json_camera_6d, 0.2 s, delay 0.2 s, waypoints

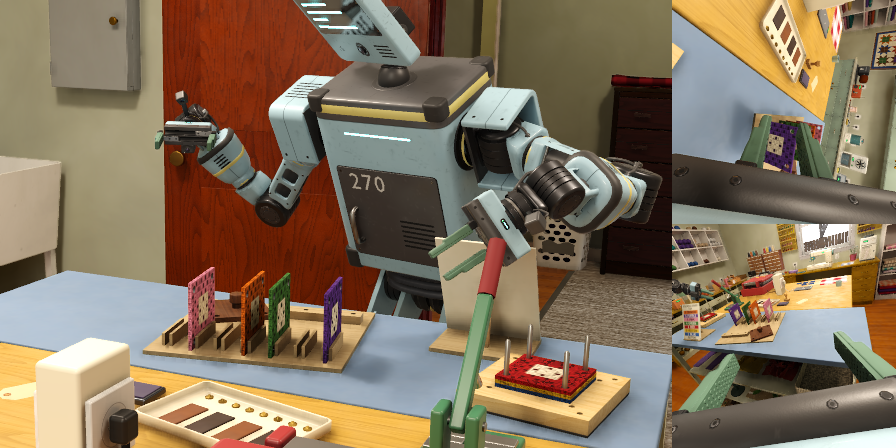R -359 -187 2277, 3 36 -93, -100 -3 -4, 110. L 165 60 1476, -83 54 -9, -55 -84 1, 30. Base. Camera 548, 2 -98 -20
{"right": {"position": [-0.359, -0.187, 2.277], "rotation": [0.041, -0.931, -0.362, -0.999, -0.028, -0.041], "gripper": 0.110}, "left": {"position": [0.165, 0.060, 1.476], "rotation": [0.069, -0.063, -0.996, -0.546, -0.838, 0.015], "gripper": 0.030}, "base": [0.000, 0.000, 0.000]}

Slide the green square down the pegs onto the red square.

{"right": {"position": [-0.359, -0.187, 2.277], "rotation": [0.041, -0.931, -0.362, -0.999, -0.028, -0.041], "gripper": 0.110}, "left": {"position": [0.085, 0.046, 1.529], "rotation": [0.060, -0.186, -0.981, -0.764, -0.641, 0.075], "gripper": 0.030}, "base": [0.000, 0.000, 0.000]}
